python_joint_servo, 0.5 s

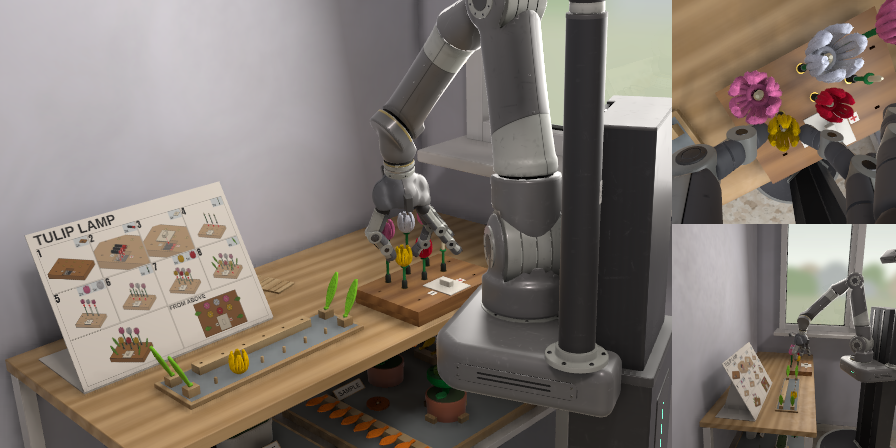R joints 58 6 26 131 -26 43 108, 392 -256 919, 6 -18 -98, -78 -63 6, 29, tips 0 -28 176, 30 106 172, 0 25 178, -30 103 174. Torso joints 677. Base. Camera -342 1381 1608, 45 -83 -33, -89 -46 -6
arm.servo_j([1.016, 0.096, 0.450, 2.280, -0.454, 0.744, 1.890])
arm.gripper.move(0.029)
arm.move_thumb(0.000, -0.028, 0.176)
arm.move_index(0.030, 0.106, 0.172)
arm.move_middle(0.000, 0.025, 0.178)
arm.move_ring(-0.030, 0.103, 0.174)
torso.move(0.677)
base.move(0.000, 0.000, 0.000)

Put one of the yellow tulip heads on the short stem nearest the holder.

arm.servo_j([1.017, 0.092, 0.449, 2.278, -0.451, 0.749, 1.883])
arm.gripper.move(0.042)
arm.move_thumb(0.000, -0.034, 0.176)
arm.move_index(0.030, 0.115, 0.165)
arm.move_middle(0.000, 0.032, 0.178)
arm.move_ring(-0.030, 0.113, 0.167)
